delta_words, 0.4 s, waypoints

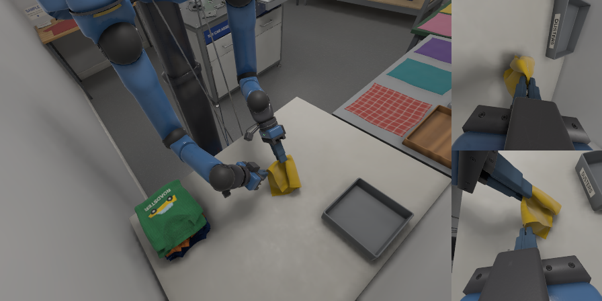R 24 693 419, 55 72 43, 62 -1 -79, 2. L 97 671 467, 30 77 -57, 33 -64 -69, 8. Base. Camera 796, -13 78 61, 99 16 0

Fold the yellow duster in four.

R left 20 down 12 away 18 tipaway 0 close 2 L left 20 down 14 away 19 tipaway 0 close 2 B500500500
